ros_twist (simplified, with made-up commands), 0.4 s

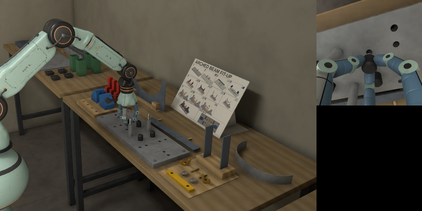R 523 -207 928, 1 0 -100, 90 44 1, 17, tips 0 -16 146, 14 8 146, -14 9 146. Base. Camera -683 -1260 1706, 74 54 -40, 60 -80 4

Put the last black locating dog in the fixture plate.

twist: {linear: {x: -0.004, y: 0.003, z: -0.021}, angular: {x: 0.00, y: -0.05, z: 0.00}}
gripper: {position: 0.028}
thumb: {thumb_x: 0.000, thumb_y: 0.000, thumb_z: 0.000}
index: {index_x: 0.000, index_y: 0.000, index_z: 0.000}
middle: {middle_x: 0.000, middle_y: 0.000, middle_z: 0.000}
cmd_vel: {linear: {x: 0.000, y: 0.000}, angular: {z: 0.000}}
